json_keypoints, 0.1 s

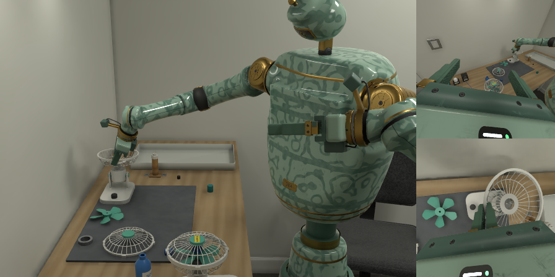R 458 -587 963, 22 -45 -87, -48 -82 31, 5. L 435 286 1307, 46 -87 -17, -88 -41 -24, 110. Camera 1042 944 1579, -51 -80 -31, -84 54 0
{"right": {"points": [432.5, -532.9, 1066.7, 464.3, -576.4, 958.8, 452.4, -597.0, 966.5]}, "left": {"points": [379.7, 390.8, 1327.4, 377.4, 259.2, 1291.1, 491.7, 312.9, 1322.3]}}

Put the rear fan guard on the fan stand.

{"right": {"points": [436.3, -531.6, 1060.6, 464.4, -579.5, 953.7, 455.0, -596.0, 960.6]}, "left": {"points": [379.5, 390.9, 1327.3, 377.5, 259.3, 1291.0, 491.6, 313.2, 1322.2]}}
